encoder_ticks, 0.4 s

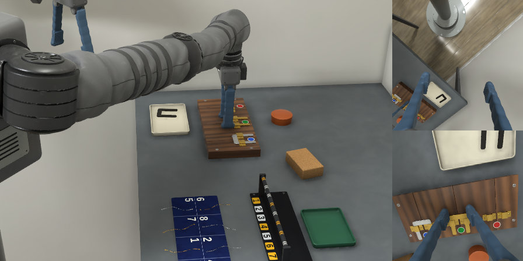R joints 78 4 -82 23 -131 98 -141, 721 -161 838, 0 0 -100, 77 64 0, 39. L joints 95 37 -83 110 139 -121 102, 474 130 1047, 0 0 -100, 22 98 0, 124. Camera -567 -944 1672, 71 49 -50, 57 -82 1
2933,2095,1112,2305,562,3160,443,39,3131,2468,1099,3294,3624,674,3207,124

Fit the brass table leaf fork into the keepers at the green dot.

2938,2109,1106,2342,555,3168,462,72,3131,2469,1099,3294,3624,674,3207,124
